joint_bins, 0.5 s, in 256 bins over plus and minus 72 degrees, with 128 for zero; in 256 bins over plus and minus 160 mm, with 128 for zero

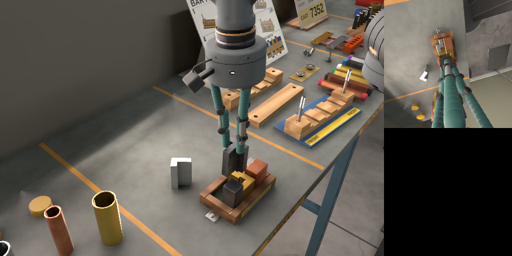R joints 3 -30 17 126 -9 48 87, 447 124 149, -8 0 -100, -96 -28 8, 23. Torso joints 818. Base. Camera 275 632 567, 38 -71 -59, -88 -47 0

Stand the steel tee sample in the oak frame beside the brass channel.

128 128 136 132 133 113 131 0 128 128 128 128
